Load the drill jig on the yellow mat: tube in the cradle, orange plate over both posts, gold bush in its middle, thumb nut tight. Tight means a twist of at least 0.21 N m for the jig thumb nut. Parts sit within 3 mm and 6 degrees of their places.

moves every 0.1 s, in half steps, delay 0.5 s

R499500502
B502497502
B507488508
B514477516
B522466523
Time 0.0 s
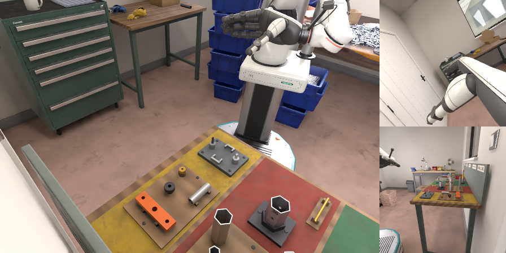C540 R545568440409528469462475589136t521485675i530648677m506649678r482650673l460647646e604490503

B527458529
B531452533
B533448536
B534447537
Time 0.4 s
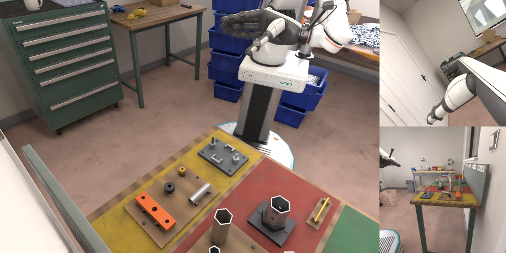C540 R544568438409527468461475589136t521484675i530648677m506649678r482650673l460647646e603490502

B533450535
B530455532
B524462527
B519470521
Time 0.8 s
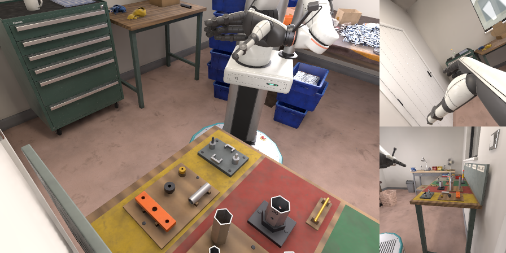C540 R530568429413527460453475585136t521484675i530648677m506649678r482650673l460647646e585490499

B512481513
hold
hold
hold
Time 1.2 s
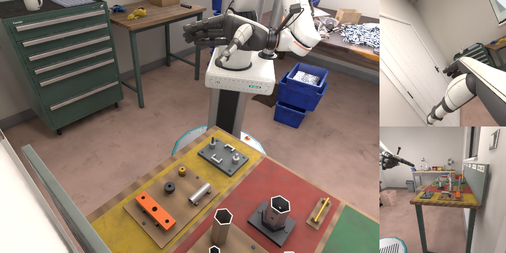C540 R516568416417528451444475579136t521484675i530648677m506649678r482650673l460647646e563490491

hold
hold
hold
R498498501
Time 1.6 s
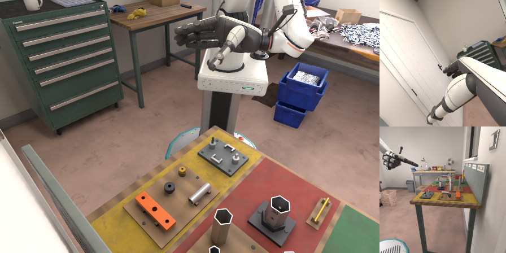C540 R511568412419528448442475578136t521484675i530648677m506649678r482650673l460647646e554490488

Re497508510
Re493518517
Re491524521
Re490528524
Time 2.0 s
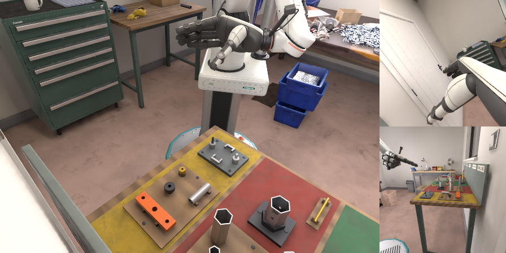C540 R512568412419527448442475578136t521484675i530648677m506649678r482650673l460647646e555490488

Re488532525
Re488536525
Re488538525
Re488540525
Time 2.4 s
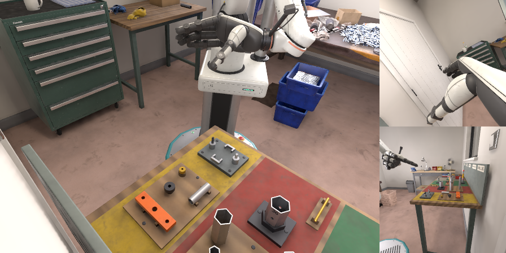C540 R512568413419528448442475578136t521484675i530648677m506649678r482650673l460647646e554492490

Re489538522
Re492536520
R500500500e493534515
Re495530513
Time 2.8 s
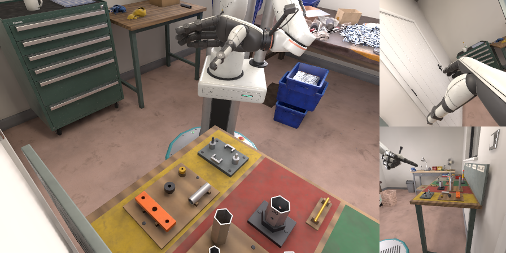C540 R512568413419528448442475577136t521484675i530648677m506649678r482650673l460647646e551498496

Re497524510
R497502500
hold
hold
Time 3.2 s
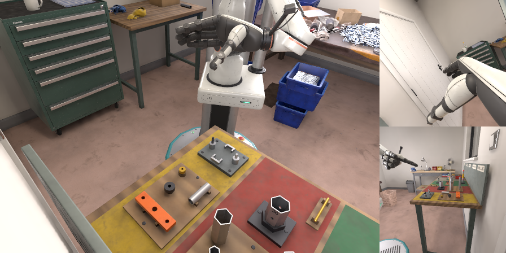C540 R512568413419528448442475577136t521484675i530648677m506649678r482650673l460647646e549507501

hold
hold
Ri499500500m500497500
Ri497500500m500473498r500485502l500497502
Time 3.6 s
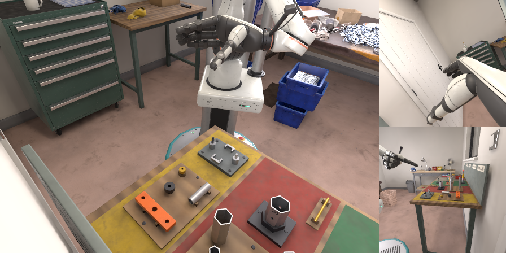C540 R512568412419528448442475578136t521484675i530648677m506649678r482650673l460647646e548511504

Ri494500500m501437479r501441491l502469509
Ri493500499m502423446r502416458l509424494
Rm503443439r503428424l511413455
Rm502476455r501466433l506444432
Rm501495482r501493464l502483451
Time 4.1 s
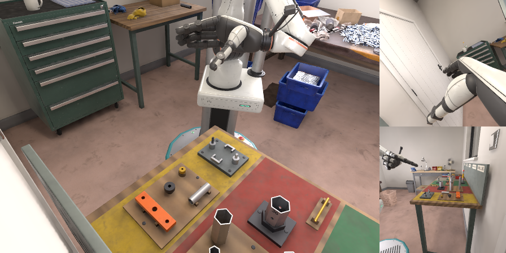C540 R512568412419527448442475578136t521485675i529649677m506647678r482649673l460647646e548511503

Rm500498491r501500491l501500480
Ri499501500m500500494r501500497l501501493
R501506492500500497500t500505501i499500500l501501494
R507514478504498492500
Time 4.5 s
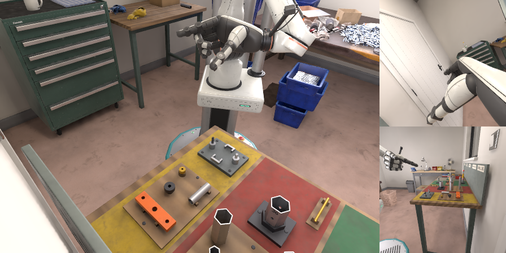C540 R512568412419527448442475578098t521484675i522644678m508564621r485558615l469559624e548511503

R510524466505498487500t500506501i500497500m500500499
R512530458506498484500t500504501i500496501
R514532454506498484500t500508502i500492502m500500496r500501497l500501497
R515532452507496483500t500502500i500499500m500499500r500501500l500501500
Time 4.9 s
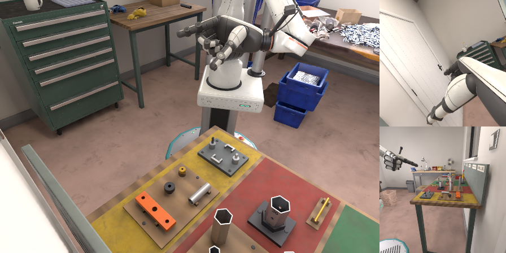C540 R512568412419528448442475578097t521484675i521644678m508562607r486557595l470554587e548511503

R515532452506496481500t500503500i500498500m500500499r500501500l501500500
R514530454506496481500t499498499i500503499m500500502r500500502l501500502
R513532452507496483500t499503499i500498499
R513532452507494483500t500504499i500497499
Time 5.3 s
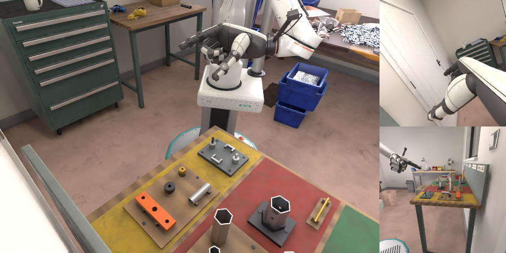C540 R515574404422537449439478576089t522491677i521640678m509562605r486557594l470555585e550511497

R514532454506494481500t500504500i500491500
R515530455506496481500t500506500i500496500
R514532454506496481500t500506500i500495500
R513532452506496481500i500496500
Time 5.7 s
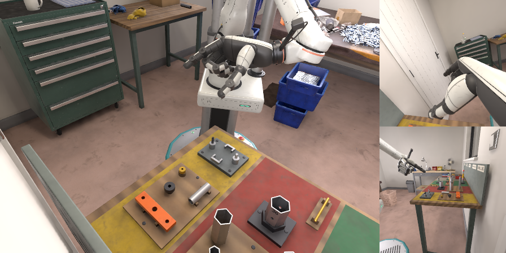C540 R518582393429549450436483575084t521495677i521638679m509562605r486557594l470556584e554512489

R511532453507494483500t500505500i500496500
R513532452507494483500t500505500i500496500
R514532454506496481500t500506500i500496500
R514532454506496481500t500505500i500496500
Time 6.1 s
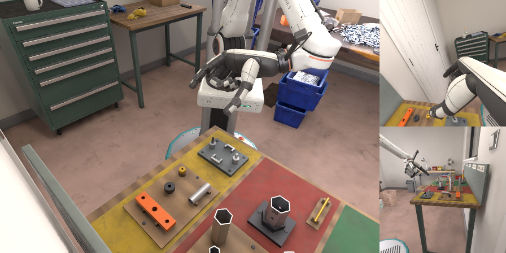C540 R522590383437560451432488573074t521501677i521631678m509562605r486557594l470556585e556514481

R512530458506496484500t500505500i500496500
R509524464504496485500t500505500i500496500
R508518473504496488500t500505500i500496500
R505512482501498492500t500505500i500496500
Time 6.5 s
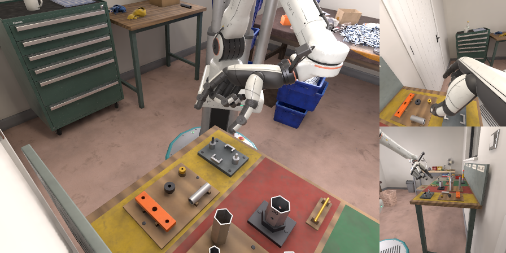C540 R526598372446570453429492570065t521507676i521626678m509562605r486557594l470556585e558517472

R502508489501498494500t500505500i500495500
R501504494t500504500i500495500
R500500497t500503500i500495500
R499500498499500498500t500502500i500497500r500500499l500500499
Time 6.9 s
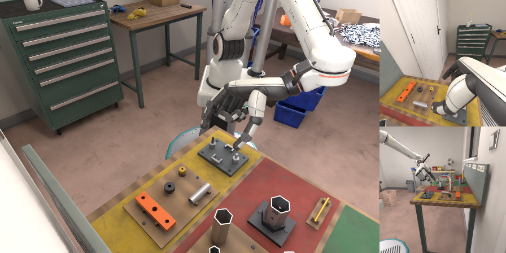C540 R529605363455578456428498569057t521513676i521621678m509562605r486557594l470556585e559520464

Rt500506500i500494500m500500497r500500497l500500497
Rt500501500i500498500m501500500r500500499l500499500
Ri500501500m500500501r500500501l500500501
Ri500502500
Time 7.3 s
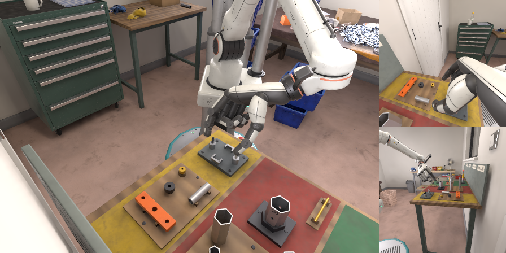C540 R530607360458580456427499568048t521519676i521615678m509562605r486557594l470556585e559522462

hold
Rt500499500
hold
R499496506
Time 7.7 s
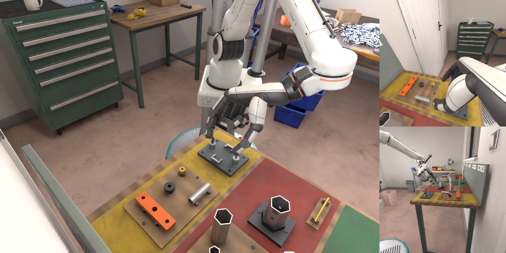C540 R530607360459580456427500568043t521522676i521610678m509562604r486557592l470555584e559522461

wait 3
R494510495t500504500i500496500
R490524485500498500500t500503500i500497500m500500499
R485532479t500507500i500494500m500500497r500500498l501500498
R484532477t500504500m500499500r500499500l501500500
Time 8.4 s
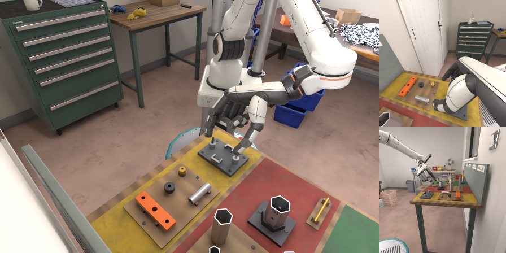C540 R530607360459580456427500568046t521520676i521612678m509562606r486557594l469556585e559522462

R485530479t500504500i500494500m500500501r500500501
R487532478t500504500i500494500r500500501
R486530480t500504500i500494500
R487526482t500506500i500494500
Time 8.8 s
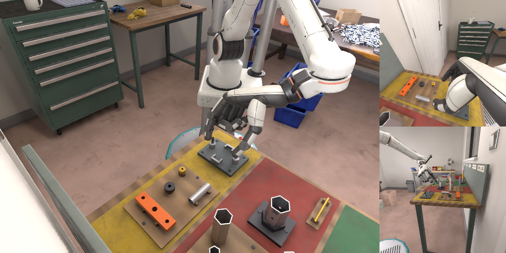C540 R529610358459580456427500568042t522523677i521610678m509562606r486557594l469556585e559523460

R491518487499498498500i500494500
R493512490t500504500i500494500
R495506496t500504500i499495500
R496504498t500504500
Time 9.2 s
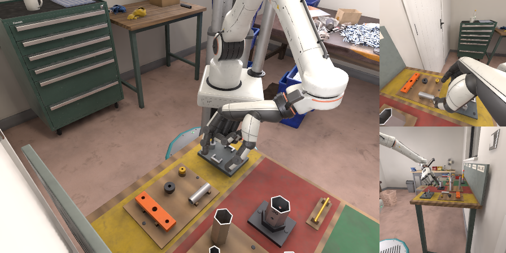C540 R526617353459580456427500568034t522527677i522604678m509562605r486557594l470556585e559526453

Rt500504500
R497500500t500501500i500497499
Rt500502500i500499499
hold
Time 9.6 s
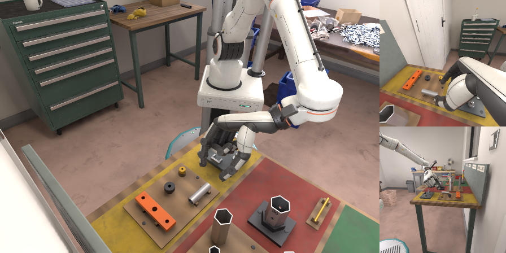C540 R524622349459580455426500568025t521533677i522597678m509562605r486557594l470556585e559529450

Ri500501500
hold
R498500501
R490508492
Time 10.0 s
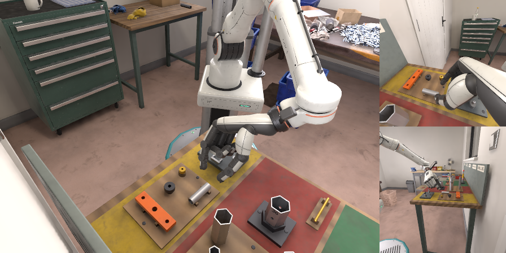C540 R523623348460580455426500567019t522537677i522594678m509562605r486557594l470556585e559530449

R480516482m499500500
R470526472
R469532466500500500500
R474536474
R484534484500500500500t500503500i501499500
R491526494t500505500i501496500
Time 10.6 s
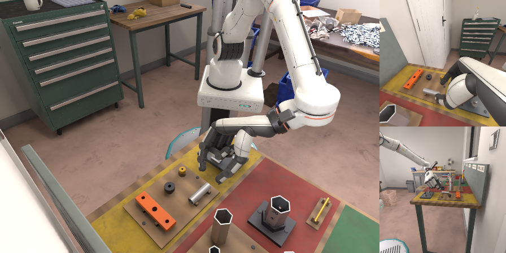C540 R522624347459580455426500567018t522538677i522594678m509562606r486557594l470556585e559530448

R497516500m499500500
R498508501t499504500
Rt498504500i500497500
Rt498504500i500497500
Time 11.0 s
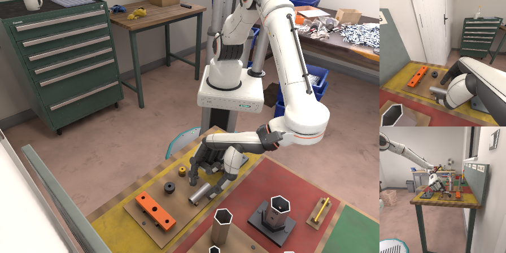C540 R516632340459580456426500568018t522538677i522594678m508562606r486557594l470556585e557536441

Rt498504500i501497500
Rt498505500i501496500m499500500
Rt498505500i501496500
Rt498506499i501496500
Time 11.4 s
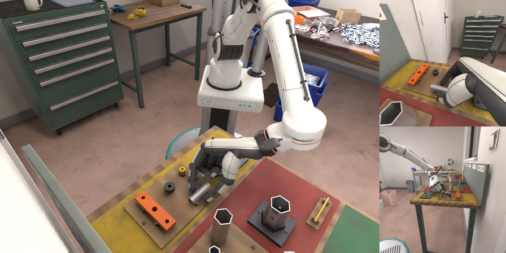C540 R516635339460580455426500568012t523543677i523591678m507562605r486557594l470556585e557538439

Rt498507499i501496500
Rt498504498i500498499
Rt497508498i499495498m501500498r500500498l500500498
R496504505t498511497i500491497m501500495r500500496l501500496
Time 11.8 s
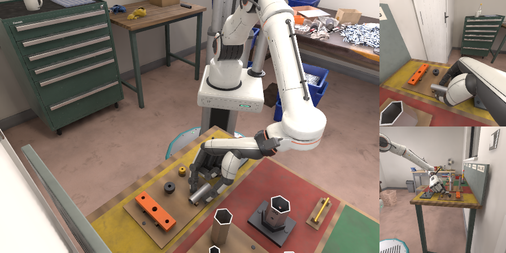C540 R516635339460580455426501567007t524546677i525587678m507562605r486557594l470556585e557538439

R496498505t498512497i500491497r500500496
R497488507m501500495r500500496l501501496
R500466510i500491497m501500496r500500496l501501496
R506446515t500508498i499494498m501500496r500500496
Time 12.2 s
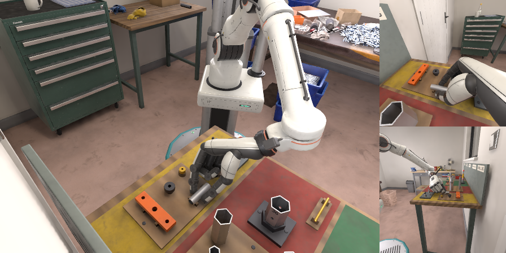C540 R516635339460580455426501567005t524547677i525585678m506562605r486557594l470556585e557538439

R518444536t502507498i499495498m501500496r500501496l500501497
R531456561t502508498i500494498m501500496r500501496l500501497
R542472583t502509498i501492498m500500496r499501496l500501497
R547488594i501491498m500500496r499501497l500501497
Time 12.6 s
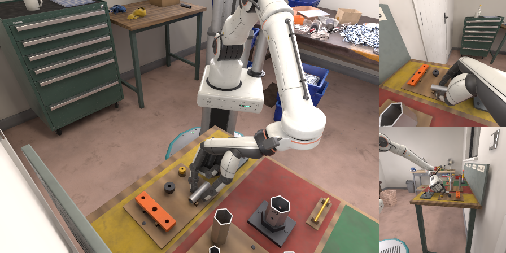C540 R516633340459580456426500568003t522549677i524585678m508562600r486557589l470556580e557538439

R547498594t501510497i501490497m500500496r499501497
R545500588m500501497r500502498l500501498
R537502574m500501497
R530504560r500502499
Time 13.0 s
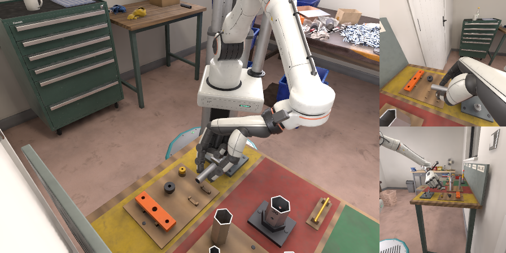C540 R521623349460580455426500567004t522549677i523585678m509562595r486557584l470558576e557530448

R520508542
R512510528r499502499
R505512518502502499500
R502510510
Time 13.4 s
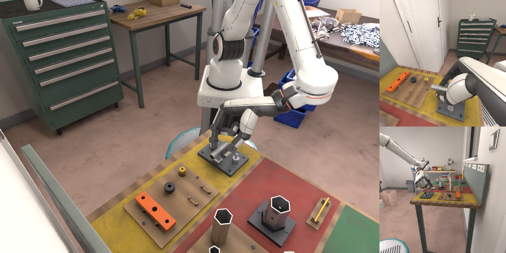C540 R531622368459580455426500567004t522549677i522585678m509563590r486559581l469559573e559522462

R501508504
R500506503
hold
R498500501
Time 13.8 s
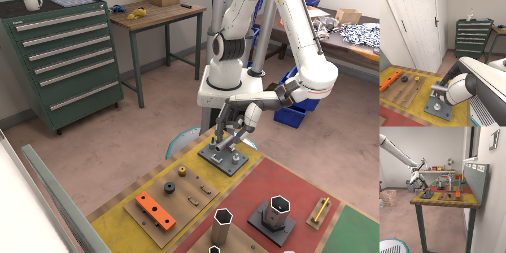C540 R535624377459580456426500568004t522549677i522585678m509563589r486561580l469559572e560519467

R498500501
hold
hold
R498504497500504500500
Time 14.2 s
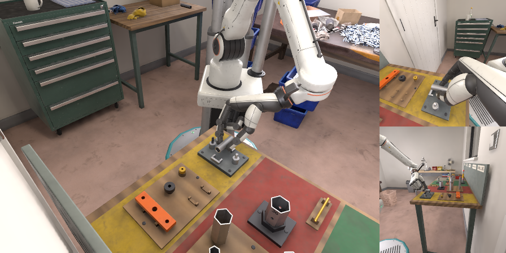C540 R536626377459580456427500568004t522549677i522585678m509563589r485561580l469559572e561520467

R499512491500508500500
R498520490500510500500
R497524492500508500500
R498520497
R498514501
R501504504
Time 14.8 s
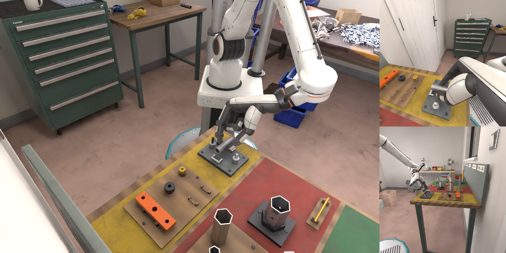C540 R535627377458580457428500569004t522549677i522585678m509563589r485561580l469559572e561520465

R502502506
R503500505
R503500505
R500498503
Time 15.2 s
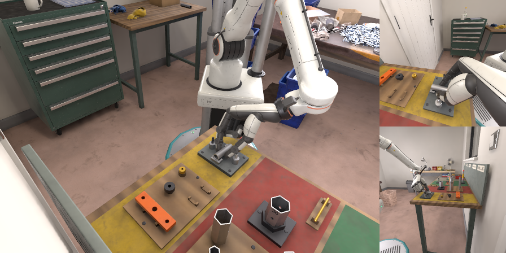C540 R535632375456580459431500573004t522549677i522585678m509563589r485561580l469559572e562523459

hold
hold
Rt500509497
hold
